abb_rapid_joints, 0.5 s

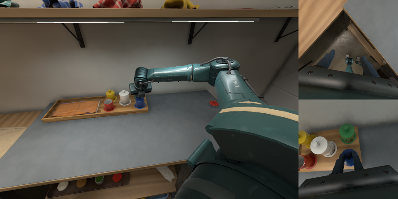R joints 94 63 -103 99 -121 68 71, 560 -399 99, 48 -26 -84, -46 -89 2, 25. L joints 78 59 -71 120 -98 97 59, 417 239 138, 14 0 -99, 0 -100 0, 80. Torso joints 401. Base. Head -42 36. Camera 95 -59 485, 60 -54 -59, -67 -74 0
T_ROB_R: MoveAbsJ [94.3,63.3,-103.4,98.5,-121.3,67.8,71.0], vmax, fine, tool0;
T_ROB_R: g_MoveTo 25.0;
T_ROB_L: MoveAbsJ [78.2,58.9,-70.6,120.1,-97.7,97.0,59.3], vmax, fine, tool0;
T_ROB_L: g_MoveTo 79.5;
Set_torso [401.4];
Set_base [0.0,0.0,0.0];
Set_head [-41.9,35.9];

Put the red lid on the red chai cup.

T_ROB_R: MoveAbsJ [96.2,64.2,-102.1,99.4,-119.6,70.1,69.2], vmax, fine, tool0;
T_ROB_R: g_MoveTo 28.5;
